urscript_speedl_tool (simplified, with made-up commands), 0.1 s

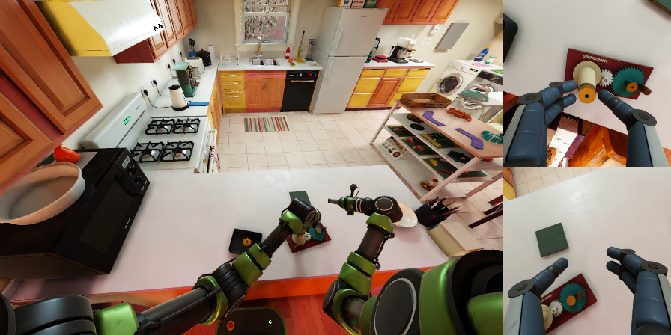R 430 705 444, 8 82 57, 98 2 -17, 56, tips 0 -37 145, 12 37 147, -12 36 147. L 248 767 335, -1 100 0, 92 1 40, 31, tips 0 25 145, 12 -23 146, -12 -23 147. Base. Camera 1808, 1 72 69, 100 -1 0

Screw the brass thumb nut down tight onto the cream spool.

right: speedl(in_tool([0.000, 0.000, 0.000, 0.00, 0.00, 0.00]), a=5)
right: rq_move(141)
right: set_thumb([0.000, 0.000, 0.000])
right: set_index([0.000, 0.000, 0.000])
right: set_middle([0.000, 0.000, 0.000])
left: speedl(in_tool([0.000, 0.006, -0.003, 0.03, -0.02, -0.02]), a=5)
left: rq_move(192)
left: set_thumb([0.000, 0.000, 0.000])
left: set_index([0.000, 0.000, 0.000])
left: set_middle([0.000, 0.000, 0.000])
set_base([0.000, 0.000, 0.00])
